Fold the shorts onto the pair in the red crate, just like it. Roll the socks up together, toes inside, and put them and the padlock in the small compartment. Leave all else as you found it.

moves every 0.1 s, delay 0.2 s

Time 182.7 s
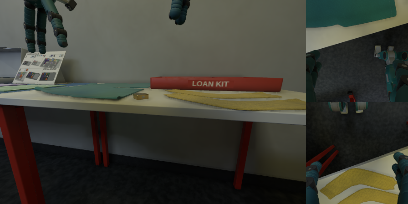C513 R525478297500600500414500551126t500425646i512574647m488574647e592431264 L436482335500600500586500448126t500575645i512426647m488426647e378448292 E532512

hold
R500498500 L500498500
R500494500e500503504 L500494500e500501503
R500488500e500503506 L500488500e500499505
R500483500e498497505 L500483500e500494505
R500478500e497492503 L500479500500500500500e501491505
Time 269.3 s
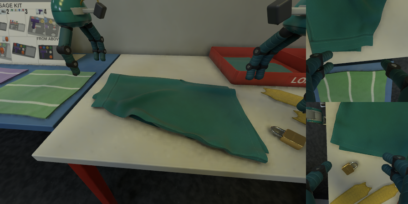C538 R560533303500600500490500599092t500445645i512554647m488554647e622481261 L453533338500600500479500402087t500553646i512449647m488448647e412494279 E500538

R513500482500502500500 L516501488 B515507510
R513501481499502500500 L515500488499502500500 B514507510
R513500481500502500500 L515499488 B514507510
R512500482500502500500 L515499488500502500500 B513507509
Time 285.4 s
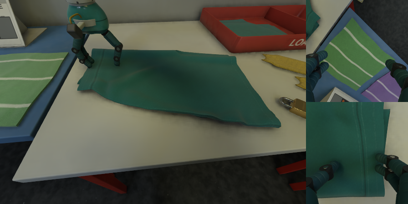C550 R461557336498600503400499499066t500458645i512541646m488541646e525483297 L404504296500600500431500428105t500562646i512439647m488439647e377462229 E484550

hold
R501504500
R502505500t500507500i500495500m500495500
Rt500517498i500487499m500487499
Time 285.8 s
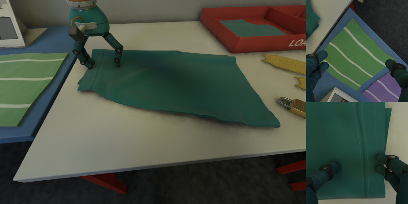C550 R461558336498600504400498499066t500458645i512541646m488541646e525483296 L404504296500600500431500428105t500562646i512439647m488439647e377463229 E484550

R503505500t500528494i500478497m500478497
Rt500534489i500473494m500473494
R503504500500500501500t500524492i500480496m500480495
Rt500510498i500489499m500489498
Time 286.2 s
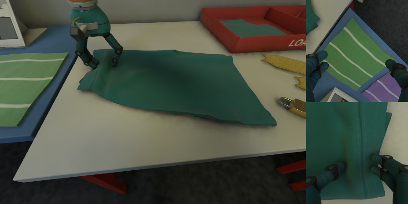C550 R462558336498600504400498499033t500477642i512527644m488526645e525483297 L404504296500600500431500428105t500562646i512439647m488439647e377463229 E484550

R503501500t500501502i500496501m500496501
Rt500496504i500500502m500501502
R503502500t500490505i500506503m500507503
Rt500483505i500512503m500513503
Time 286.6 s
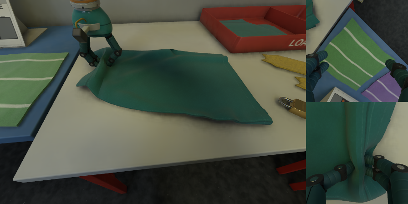C550 R463558336497600504400497499011t500488640i512516643m488515644e528484298 L404504296500600500431500428105t500562646i512439647m488439647e377463229 E484550

R503503500t500488503i500509502m500509502
R503504500t500488502i500510502m500509501
R504504500t500492502i500505502m500505501
Rt500492502
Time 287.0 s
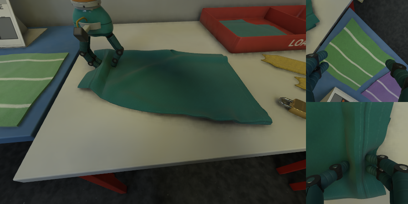C550 R463558337497600504400497498030t500477644i512524646m488524646e528484298 L404504296500600500431500428105t500562646i512439647m488439647e377463229 E484550

R503505499t500501500i500499500m500498500
R503505499500500500500t500512497i500491498m500490498
R504505500t500522492i500483495m500482495
R504504500499500500500t500530486i500475491m500475491
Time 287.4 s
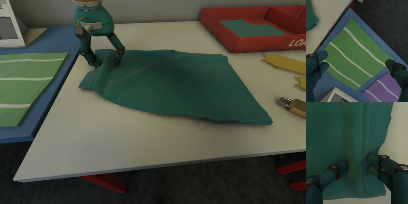C550 R464558336497600504400497498034t500475644i512526646m488526646e530484299 L404504296500600500431500428105t500562646i512439647m488439647e377463229 E484550

R504503500t500523488i500479492m500479492
R503502500500500500500t500515494i500485496m500485496
R503503500t500513495i500488497m500488496
R503503500m500488496
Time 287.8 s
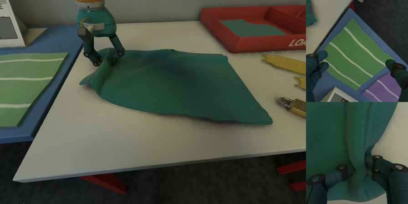C550 R465558336496600503400496498005t500491640i512513642m488513643e531484300 L404504296500600500431500428105t500562646i512439647m488439647e377463229 E484550

R504503500t500514494i500487496m500486496
Rm500486495
R504503500t500518490i500483493m500483493
R504504500500500500500t500521489i500481493m500481492
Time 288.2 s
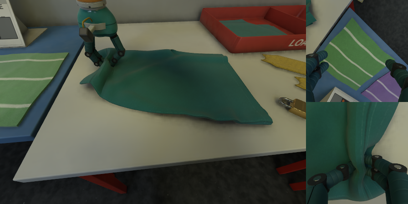C550 R466558336496600504400496498005t500491641i512513644m488513644e533484300 L404504296500600500431500428105t500562646i512439647m488439647e377463229 E484550

Rt500520489
Ri500482493
Rt500523487i500479491m500479491
Rt500523486i500479490m500478490
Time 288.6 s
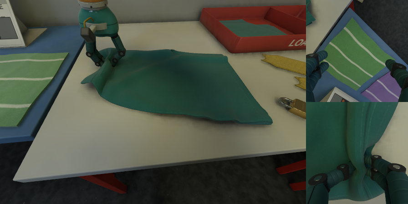C550 R466558336495600504400495498004t500491642i512512644m488513645e534484301 L404504296500600500431500428105t500562646i512439647m488439647e377463229 E484550

Rt500524486
Ri500478490
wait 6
R502501500
R502498500500500498500
R500493499
R499489499500500498500
R499485499500500498500m500478489
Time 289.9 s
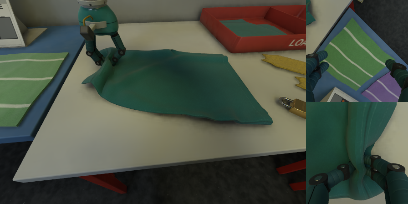C550 R466557336497600504400497498003t500492642i512511644m488512645e534484301 L404504296500600500431500428105t500562646i512439647m488439647e377463229 E484550

R498483498t500524485
R498483498
R499484498
R500483498499500502500
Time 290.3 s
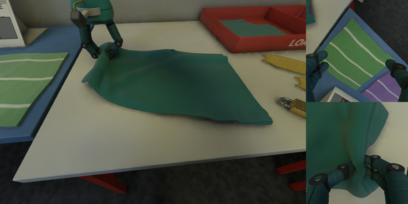C550 R466550336498600504400499498003t500492642i512511645m488512645e533480301 L404504296500600500431500428105t500562646i512439647m488439647e377462229 E484550

R499483498499500503500
R500484498500500504500e511490506
R500483498500500504500
R500483498500500504500
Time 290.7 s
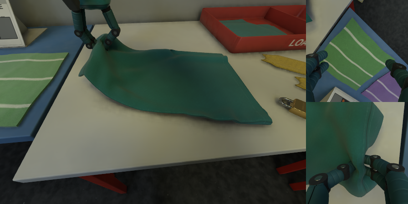C550 R465543335495600503400496498003t500492642i512511645m488512645e536477303 L404504296500600500431500428105t500562646i512439647m488439647e377462229 E484550

R499483497500500504500
R499483498499500504500
R499484498499500504500
R501485498500500504500
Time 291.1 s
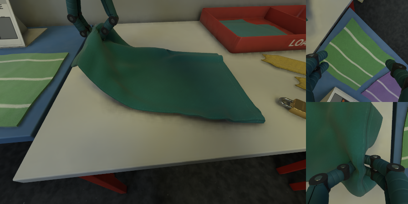C550 R465535334489599504401489498003t500492642i512511645m488512645e541473305 L404504296500600500431500428105t500562646i512439647m488439647e377463229 E484550

R500486498500500504500
R500490498
R500493498500500502500
hold
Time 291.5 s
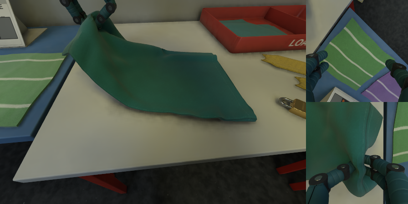C550 R465529333484599504401484498003t500492642i512511645m488512645e545471307 L404504296500600500431500428105t500562646i512439647m488439647e377463229 E484550

hold
R500500500
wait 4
R497497500500499501500
R493494500499499503500
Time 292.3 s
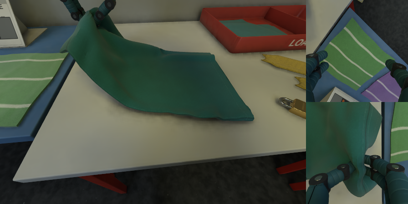C550 R465528333482598504402482498003t500492642i512511645m488512645e546471307 L404504296500600500431500428105t500562646i512439647m488439647e377463229 E484550

R491492499499498505500
R491491499500497506500
R493491499500497507500m500477489
R497493500500498508500
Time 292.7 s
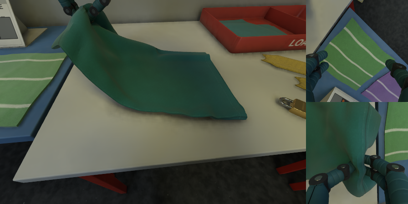C550 R462525332477597502403477496003t500492642i512511645m488512645e546470307 L404504296500600500431500428105t500562646i512439647m488439647e377463229 E484550

R504495501500499508500
R510496501499500508500
R516498501499500508500
R519498502500500508500
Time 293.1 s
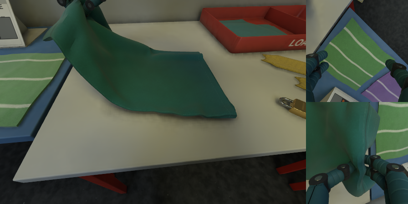C550 R462522333466594502406466494003t500492642i512511645m488512645e551472308 L404504296500600500431500428105t500562646i512439647m488439647e377463229 E484550

R521498502500500507500e532504501
R523499502499500507500
R522500502499499507500
R520499502499499507500
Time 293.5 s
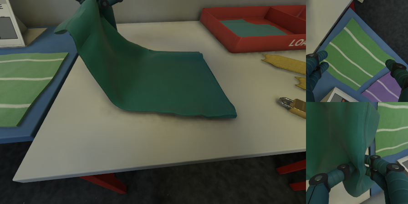C550 R470521333456590501410456494003t500492642i512511645m488512645e564475309 L404504296500600500431500428105t500562646i512439647m488439647e377463229 E484550

R518500501499500506500i500478489
R518501502500500505500
R517501502500500505500
R517501502499500505500
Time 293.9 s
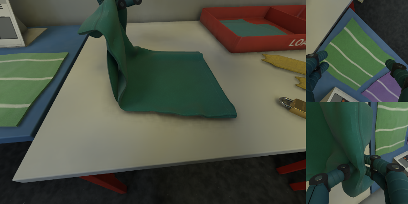C550 R478521334447585500415447495003t500492641i512511645m488512645e577478307 L404504296500600500431500428105t500562646i512439647m488439647e377462229 E484550

R517501501499500505500
R518502502500500505500
R518502501500500505500
R517502502499500505500
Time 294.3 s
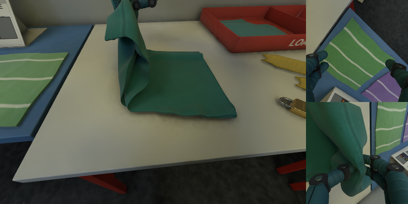C550 R486521335441581500419441495002t500492641i512511645m488512645e587481304 L404504296500600500431500428105t500562646i512439647m488439647e377463229 E484550

R516502502499500505500
R514503502500500505500
R511502500
R508501500500500502500
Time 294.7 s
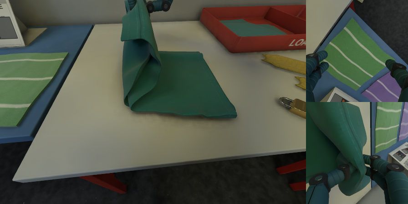C550 R493522336435576499424435495002t500492641i512511645m488512645e595483301 L404504296500600500431500428105t500562646i512439647m488439647e377463229 E484550

hold
R501501500
hold
hold
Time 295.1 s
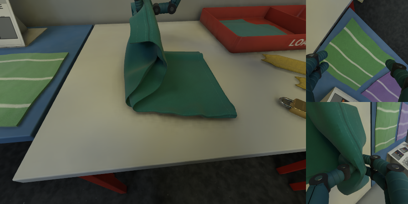C550 R496523336433574500426433495002t500492641i512511645m488512645e599485299 L404504296500600500431500428105t500562646i512439647m488439647e377463229 E484550

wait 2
R502501500500500501500
R505502501
R509504501500500502500
R511505502500500502500
R512507502500499503500
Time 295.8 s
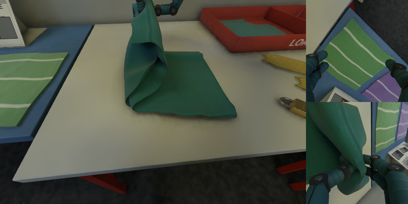C550 R497523336432574499426432495002t500492641i512511645m488512645e600485298 L404504296500600500431500428105t500562646i512439647m488439647e377463229 E484550

R513506502500499503500
R514507501499500503500e511501493
R514507501
R514508502500500503500t500523486
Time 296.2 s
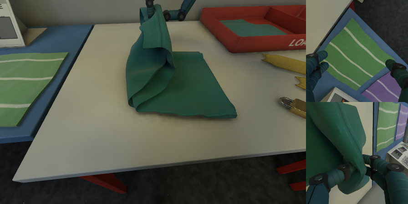C550 R502526337429571499429429495002t500493641i512511645m488512645e604487295 L404504296500600500431500428105t500562646i512439647m488439647e377463229 E484550

R514508502500500503500
R514508502500500503500
R513507502500500503500
R513507501500500503500
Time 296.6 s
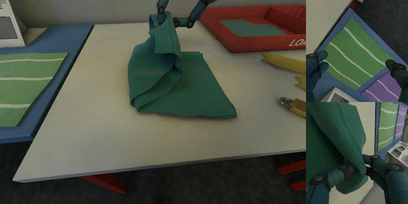C550 R509530338427568498432427495002t500493641i512511645m488512645e609489292 L404504296500600500431500428105t500562646i512439647m488439647e377463229 E484550

R513507501500500503500
R514508502
R514508502499500502500
R513507502500500503500
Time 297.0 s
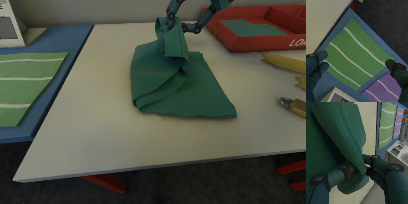C550 R514533339424565499435424496002t500493641i512511645m488512645e612491288 L404504296500600500431500428105t500562646i512439647m488439647e377463229 E484550

R513508501500500503500
R514508502500500503500
R513508501
R513509501500500502500
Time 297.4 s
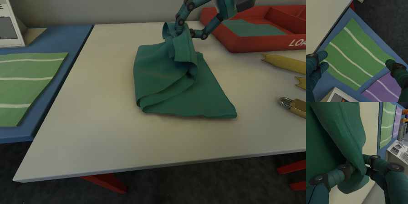C550 R520536340421562498438421496002t500493641i512511645m488513645e615494285 L404504296500600500431500428105t500562646i512439647m488439647e377463229 E484550

R513508502500500503500
R512508501499500503500
R511507501
R508505501500500501500
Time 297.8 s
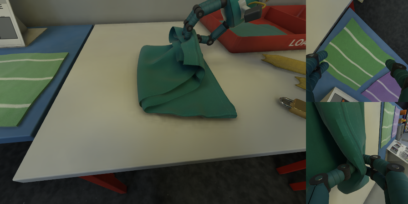C550 R526540340419559498441419496002t500493641i512511645m488513645e617496282 L404504296500600500431500428105t500562646i512439647m488439647e377463229 E484550

R505504501500500501500
R503502500
hold
hold
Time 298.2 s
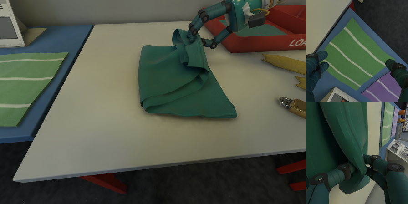C550 R529542341418557498443418496002t500493641i512511645m488513645e618498280 L404504296500600500431500428105t500562646i512439647m488439647e377463229 E484550

hold
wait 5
R503502500500500501500
R505505501
R508508501500500502500
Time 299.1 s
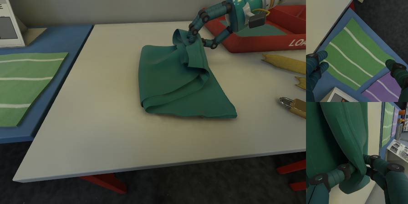C550 R529542341418557498443418496002t500493641i512512645m488513645e618498280 L404504296500600500431500428105t500562646i512439647m488439647e377463229 E484550

R510510501500500503500
R510511500
R510510500500500502500
R509508500500500502500
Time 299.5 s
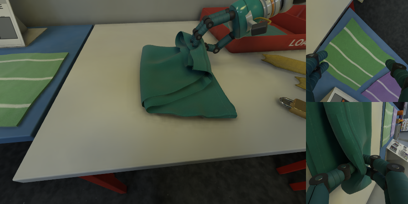C550 R533546341416555498445416496002t500493641i512512645m488513645e618501278 L404504296500600500431500428105t500562646i512439647m488439647e377463229 E484550

R506506500
R503503501500500501500
hold
hold
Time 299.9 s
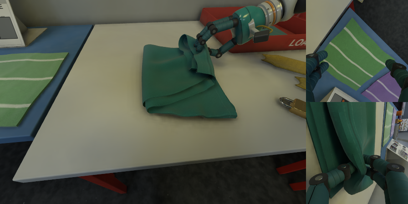C550 R536549341415553498447415496002t500493641i512512645m488513645e618503277 L404504296500600500431500428105t500562646i512439647m488439647e377463229 E484550

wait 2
R500499500t500521488i500480490m500478490
R499498500t500510496i500489496m500488495
R498497500t500493502i500503500m500502499e502495502
Rt500488504i500507501m500506501e502495502
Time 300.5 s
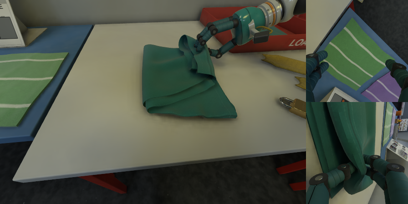C550 R536549341415553498447415496002t500493641i512512645m488513646e618503276 L404504296500600500431500428105t500562646i512439647m488439647e377463229 E484550

R499498500t500483503i500512501m500512501
R499497500t500488502i500508501m500508501
Rt500488501i500508501m500508501
R499498500t500496500i500504500m500504500
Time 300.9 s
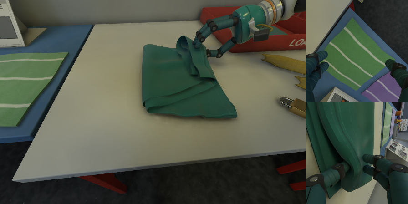C550 R535548341415553498447415496025t500478645i512520646m488520646e618502277 L404504296500600500431500428105t500562646i512439647m488439647e377462229 E484550

R499498500t500497500i500505500m500505500
R499498500t500498500i500505500m500504500
R499498500t500497500i500505500m500505500
R498498500t500497500i500504500
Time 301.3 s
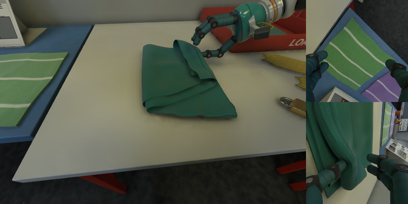C550 R535547341415553498447415496038t500471646i512526647m488526647e618501277 L404504296500600500431500428105t500562646i512439647m488439647e377462229 E484550

R498498500t500496500i500505500m500505500
hold
R505499500500500499500t500496500i500504500m500504500
R511499501500500498500i500503500m500503500
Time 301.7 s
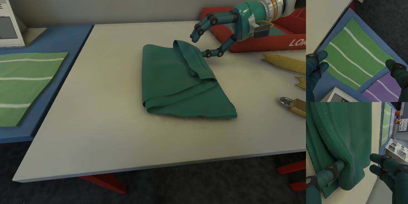C550 R534546341415553498447415496047t500467646i512532647m488532647e618501277 L404504296500600500431500428105t500562646i512439647m488439647e377462229 E484550

R515498501500500497500t500495500i500505500m500505500
R518497502500500495500
R518494502500500492500t500495500i500505500m500505500
R514492501501500489500
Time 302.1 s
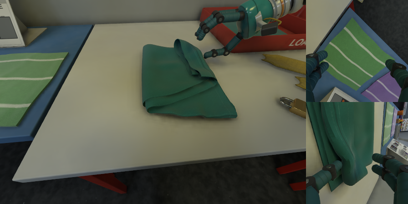C550 R539545342417556498444417496056t500463646i512536647m488536647e620499277 L404504296500600500431500428105t500562646i512439647m488439647e377462229 E484550

R511488500501500485500t500496500i500504500m500504500
R509483499501500483500t500496500i500504500m500504500
R508479498501500482500
R507477497500500483500i500503500m500503500
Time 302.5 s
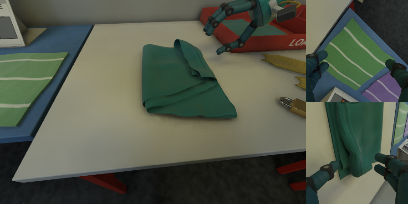C550 R546541342429571499430429495065t500458646i512540647m488540647e623491278 L404504296500600500431500428105t500562646i512439647m488439647e377462229 E484550

R505475498501500484500t500499500
R502476497501500486500t500499500m500502500
R501480497500500489500t500499500i500501500
R501485498500500492500
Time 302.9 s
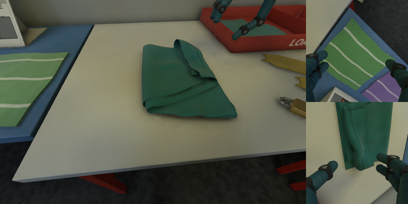C550 R549531341449586501414449494071t500456646i512543647m488543647e625478281 L404504296500600500431500428105t500562646i512439647m488439647e377462229 E484550

R500492499
hold
R500500500500500500500
hold
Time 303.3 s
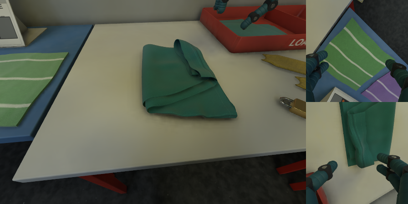C550 R549526340457590501410457494072t500455646i512544647m488544647e623473283 L404504296500600500431500428105t500562646i512439647m488439647e377462229 E484550

Rt500499500i500501500
R498500500499502499500e498496502
R496500500499505498500t500499500m500501500
R494499501499508497500i500501500
R492501500497511496500t500498500i500502500m500502500
R490500500497513495500
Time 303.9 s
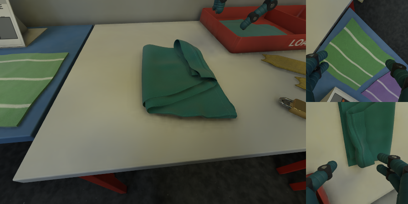C550 R548526340459591502409459498073t500454646i512544647m488544647e623472284 L404504296500600500431500428105t500562646i512439647m488439647e377463229 E484550

R489500500497514494500i500502500m500502500
R489500500497514494500
R489500500497514494500t500498500i500502500m500502500
R489500500497514494500
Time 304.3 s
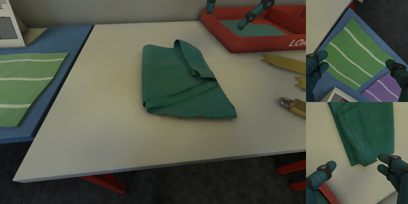C550 R545526340467594505407466517076t500453646i512546647m488546647e619472287 L404504296500600500431500428105t500562646i512439647m488439647e377463229 E484550

R488501499496514494500i500502500m500502500
R488501499496514495500
R489501500497515495500t500498500i500502500m500502500
R489501500497515494500
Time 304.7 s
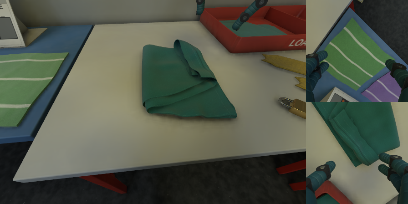C550 R540527340477597506411476538079t500451646i512548647m488548647e613472292 L404504296500600500431500428105t500562646i512439647m488439647e377463229 E484550

R488502500497514494500i500502500m500502500
R487502500497514494500
R488502500497514494500t500498500m500502500
R488502500497514494500i500501500
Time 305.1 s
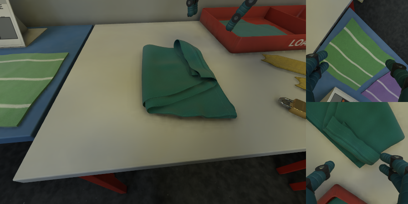C550 R535527340486599505420486558083t500450646i512549647m488549647e606473297 L404504296500600500431500428105t500562646i512439647m488439647e377463229 E484550

R488502500497515494500i500502500
R488502499497515495500
R487502500498514496500i500501500
R486504500499515496500
